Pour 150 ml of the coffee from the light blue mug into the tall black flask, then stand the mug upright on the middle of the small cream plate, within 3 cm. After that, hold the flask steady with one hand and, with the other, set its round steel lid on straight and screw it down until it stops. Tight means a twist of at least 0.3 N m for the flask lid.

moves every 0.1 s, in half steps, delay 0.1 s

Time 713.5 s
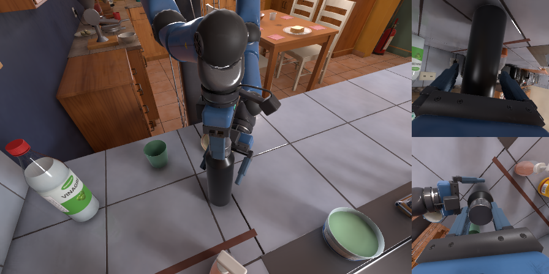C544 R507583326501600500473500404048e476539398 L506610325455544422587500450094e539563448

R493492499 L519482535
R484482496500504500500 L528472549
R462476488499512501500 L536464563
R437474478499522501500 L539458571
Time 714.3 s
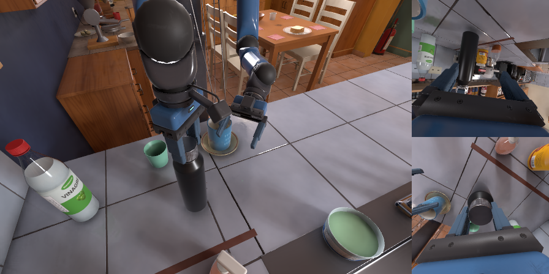C544 R483578318501600499447500415048e464539394 L519598348456545422587500450094e544581473

R398492471500536500500 L507492513
R398492474499536499500
R398492476497536500500
R396492478499536501500
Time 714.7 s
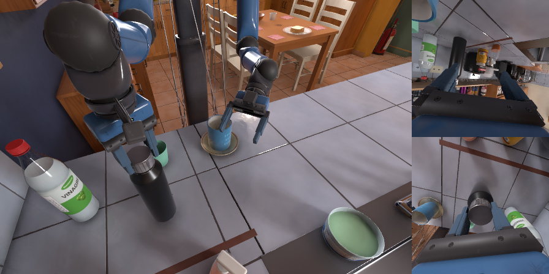C544 R460577311501600499426500433048e452536390 L520597349455545422587500450094e545581474

R395494479499536501500
R395496479499536501500
R401500482500536500500
R408502483499532499500
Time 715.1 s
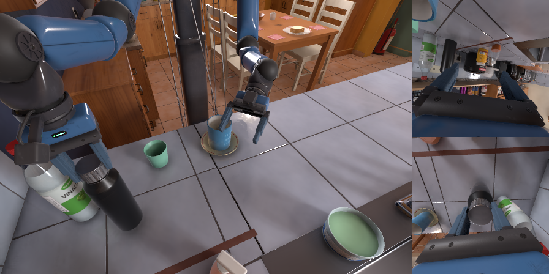C544 R437577307500600499410500456048e440528387 L520597349455544422587500450094e545581474

R426512490497522500500
R446520495499512501500
R473520499
R492516500500500500532
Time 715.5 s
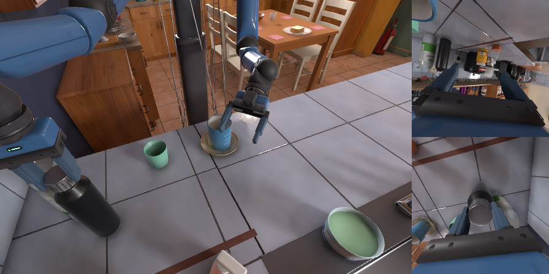C544 R424582305500600498406499467048e434522386 L520597349455544422587500450094e545581474

hold
R501498501
hold
hold
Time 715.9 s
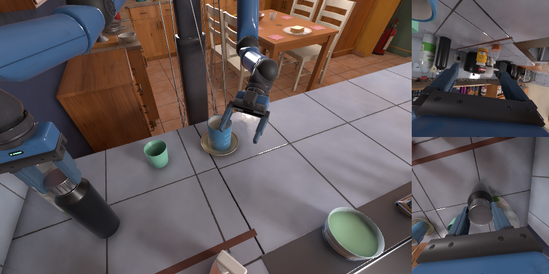C544 R425583305500600498406499466064e434522386 L520597349455544422587500450094e545581474

hold
hold
hold
hold
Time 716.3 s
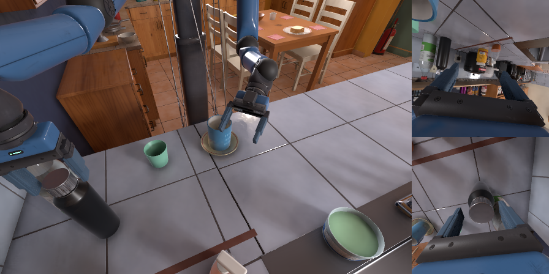C544 R425583305500600498406499466080e434522386 L520597349455544422587500450094e545581474

hold
hold
R500490500
R501476501
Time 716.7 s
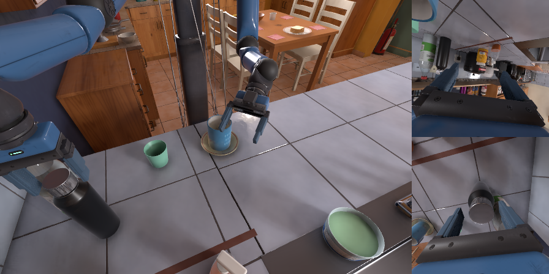C544 R425582305500600498406499466080e434521385 L520597349455544422587500450094e545581474

R504454501
R513440504497500500500
R530440504490500502500
R545450508484500502500
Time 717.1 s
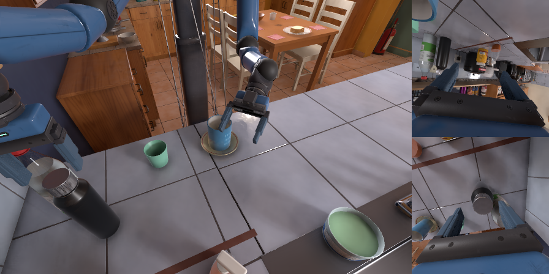C544 R428571305500600494406498466080e436527387 L520597349455544422587500450094e545581474

R552456509484500502500
R555466512489500500500
R554476510493500502500
R543484508496500501500
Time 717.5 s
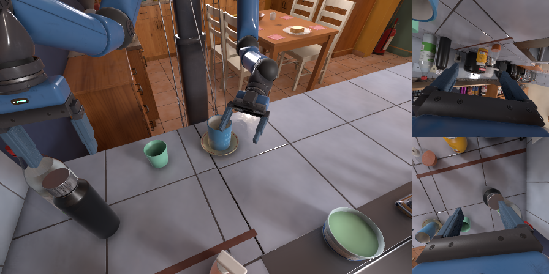C544 R439563307498599485406493467080e442536390 L520597349455544422587500450094e545581474

R528488505
R513496504
hold
hold
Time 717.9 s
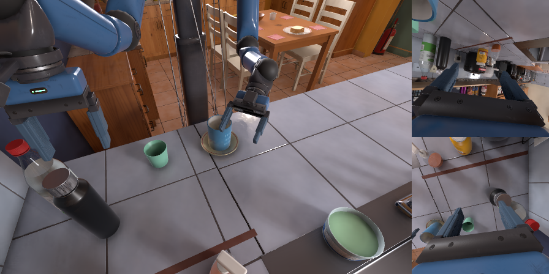C544 R443562308498599484406493467080e444537390 L520597349455544422587500450094e545581474

hold
hold
hold
hold
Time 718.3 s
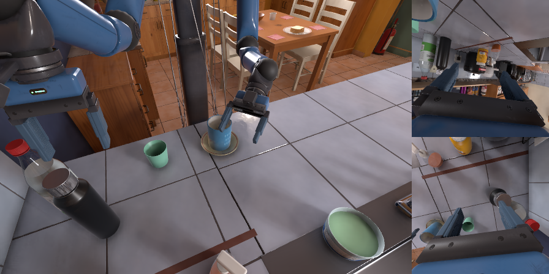C544 R443562308498599484406493467080e444537390 L520597349455544422587500450094e545581474

hold
hold
hold
hold
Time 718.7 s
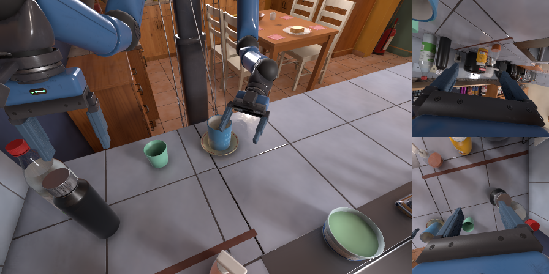C544 R443562308498599484406493467080e444537390 L520597349455544422587500450094e545581474

hold
hold
hold
hold
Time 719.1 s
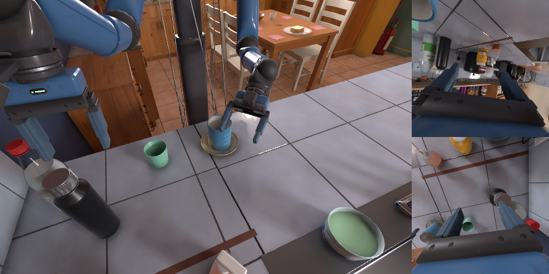C544 R443562308498599484406493467080e444537390 L520597349455544422587500450094e545581474

hold
hold
hold
hold
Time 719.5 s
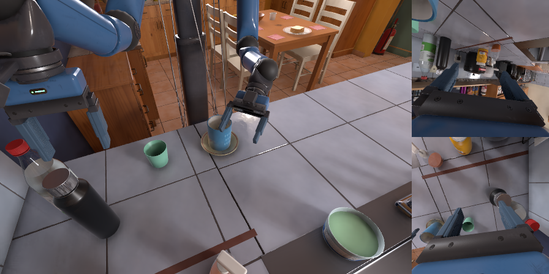C544 R443562308498599484406493467080e444537390 L520597349455544422587500450094e545581474

done
